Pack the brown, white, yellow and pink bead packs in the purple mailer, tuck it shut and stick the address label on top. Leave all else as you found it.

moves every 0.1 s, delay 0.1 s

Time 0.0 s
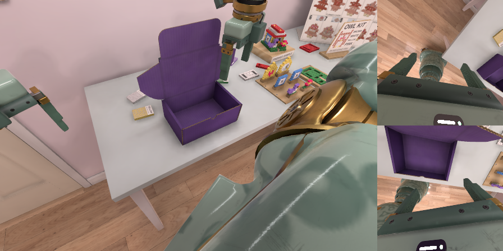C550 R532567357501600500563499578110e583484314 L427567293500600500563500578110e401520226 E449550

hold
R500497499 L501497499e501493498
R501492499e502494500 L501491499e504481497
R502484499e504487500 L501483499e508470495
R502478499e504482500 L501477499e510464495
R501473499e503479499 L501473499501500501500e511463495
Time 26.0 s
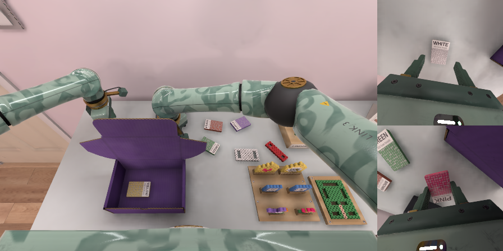C555 R485637330500600501430500429049e550559307 L426638348501600500522500403072e390564287 E500555

R541466502499494499500
R550478502499493499500
R555489500499491500500
R556496496499490500500
R554500487499490499500e550495488
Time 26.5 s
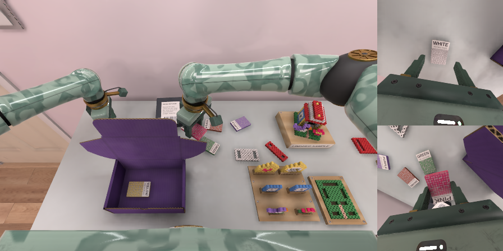C555 R507621330499600501439500421049e574549308 L426638348501600500522500403072e390564287 E500555

R550501476499489499500
R539500463499488499500
R527500452499488499500
R513500445499489499500
R502501443499490500500
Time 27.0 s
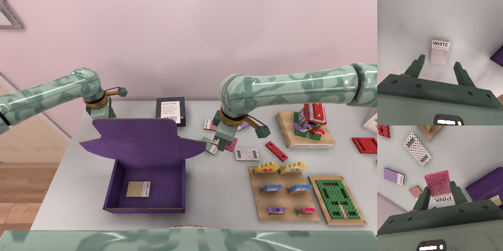C555 R529621316500600501456501410049e597547300 L426637348501600500522500403072e390564287 E500555

R490501445499489500500
R479501450499489499500
R464500461499488499500
R453500472499488500500
R446500485500489500500
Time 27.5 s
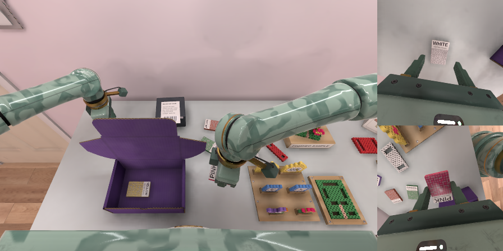C555 R522621290501600501475501403049e590549304 L426637348501600500522500403072e390564287 E500555

R444500495500490501500
R444503500500491501500
R446509502500492501500
R452519503500493501500
R460529504500494501500
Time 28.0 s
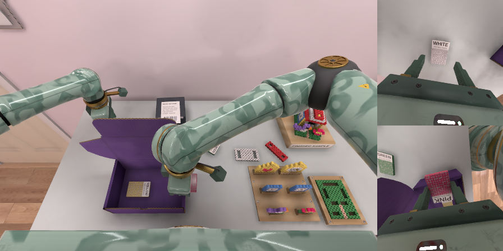C555 R493623286501600500493500400049e559552309 L426637348501600500522500403072e390564287 E500555

R472538503500495501500
R483542502501497501500
R493541501
R499536501
R501528500
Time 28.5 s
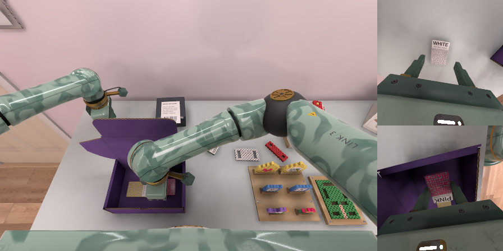C555 R480642288501600500500500400049e546567303 L426637348501600500522500403072e390564287 E500555

R501519500
R501509500
R501503500500500500513
hold
hold
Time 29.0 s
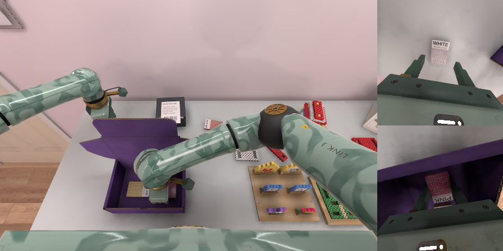C555 R480650288500600500500500400060e546572300 L426637348501600500522500403072e390564287 E500555

hold
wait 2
R500488500 L501511500500496501495
R501474500 L502522501500494501500
R501458500 L502526501500494501500
R504449499500501500500 L501522501500496500496
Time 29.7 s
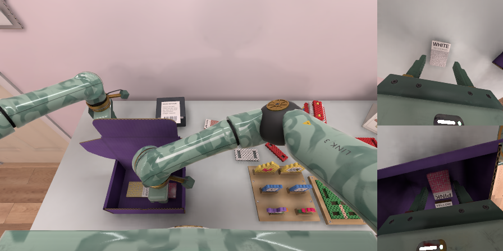C555 R480645288500600500500500400062e547569302 L426642348500600500527500404067e392566288 E500555

R515449499500505500500 L501519500500498500500
R529454498500508500500 L500515500
R543468498499512500500e540475509 L501509499
R553482498499515499500e550484504 L501503500500499500495
R558492497499517499500
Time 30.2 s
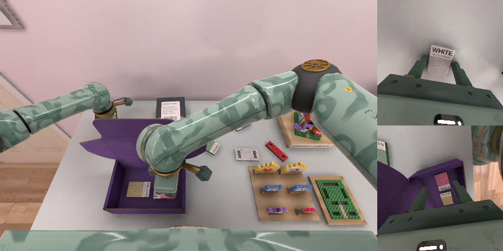C555 R491622287499600501489501401062e558552309 L426652348500600500530500405063e396570288 E500555

R559497498500518499503 L500500500500500500495
R559498503500523499500
R558499510500529499500 L500500499500500500495
R553499520500537500500
R546500529500543500500 L500500500500500500495
